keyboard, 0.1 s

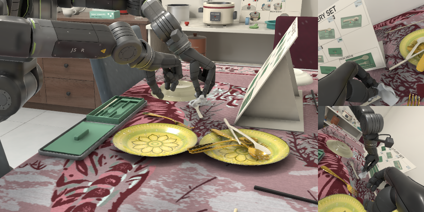R 13 310 1047, 22 94 26, 60 -34 72, 25, tips 15 27 124, 24 67 125, 6 67 125, -10 40 66, -22 39 60. L 126 366 1198, 1 98 -18, -100 0 -6, 0, tips 16 -38 126, 25 -49 125, 7 -47 126, -10 -43 56, -22 -42 51. Base. Camera 1197, 0 32 95, 100 1 0

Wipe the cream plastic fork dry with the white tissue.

L> f14 s1
